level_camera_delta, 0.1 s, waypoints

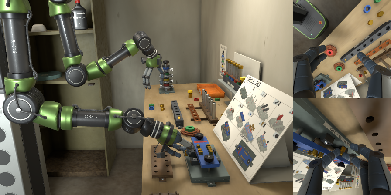R 119 477 885, 56 74 37, -77 30 57, 12, tips 0 -13 146, 12 27 147, -12 6 145. L 28 330 1336, 0 100 0, 75 0 66, 78, tips 0 48 146, 12 -47 147, -12 -47 147. Base. Camera 531, -1 29 96, 100 4 0

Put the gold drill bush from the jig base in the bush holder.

R471491485488507523488t500508498i500500500m500489494 L500500500t500499500m500500500 B499500500
